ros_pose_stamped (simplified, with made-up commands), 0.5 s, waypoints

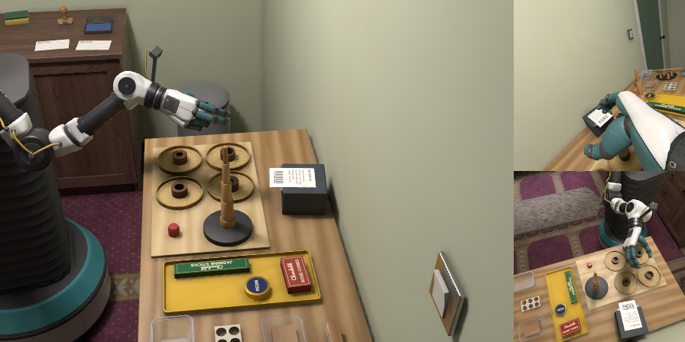R 632 -427 216, 87 10 -48, 22 -96 19, 70, tips 15 4 124, 24 89 125, 6 89 125, -10 40 66, -21 39 60. Base. Camera 349 -1749 1095, 22 75 -62, 96 -28 0
pose: {position: {x: 0.6324, y: -0.4267, z: 0.2159}, orientation: {x: 0.849, y: 0.145, z: 0.508, w: 0.027}}
gripper: {position: 0.0700}
thumb: {thumb_x: 0.0151, thumb_y: 0.0043, thumb_z: 0.1244}
index: {index_x: 0.0239, index_y: 0.0891, index_z: 0.1254}
middle: {middle_x: 0.0061, middle_y: 0.0894, middle_z: 0.1254}
ring: {ring_x: -0.0098, ring_y: 0.0398, ring_z: 0.0660}
little: {little_x: -0.0214, little_y: 0.0390, little_z: 0.0597}
base: {forward: 0.0000, left: 0.0000, turn_left: 0.000}

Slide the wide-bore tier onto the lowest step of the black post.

pose: {position: {x: 0.6686, y: -0.3550, z: 0.0648}, orientation: {x: 0.937, y: 0.207, z: 0.275, w: -0.062}}
gripper: {position: 0.0701}
thumb: {thumb_x: 0.0151, thumb_y: 0.0036, thumb_z: 0.1243}
index: {index_x: 0.0239, index_y: 0.0893, index_z: 0.1254}
middle: {middle_x: 0.0068, middle_y: 0.0895, middle_z: 0.1253}
ring: {ring_x: -0.0098, ring_y: 0.0398, ring_z: 0.0658}
little: {little_x: -0.0213, little_y: 0.0386, little_z: 0.0598}
